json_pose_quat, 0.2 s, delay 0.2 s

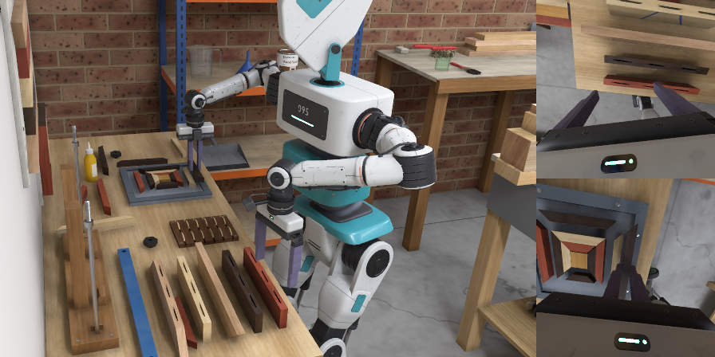R 197 -544 63, 0 0 -100, -97 26 0, 19. L 400 250 138, 0 0 -100, 0 -100 0, 128. Base. Camera 1167 1235 957, -54 -73 -42, -82 57 6
{"right": {"position": [0.197, -0.544, 0.063], "rotation": [0.002, 0.608, -0.794, -0.001], "gripper": 0.019}, "left": {"position": [0.400, 0.250, 0.138], "rotation": [0.000, 1.000, 0.001, 0.000], "gripper": 0.128}, "base": [0.000, 0.000, 0.000]}

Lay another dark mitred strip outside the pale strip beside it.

{"right": {"position": [0.215, -0.549, 0.048], "rotation": [0.002, 0.609, -0.793, -0.001], "gripper": 0.000}}
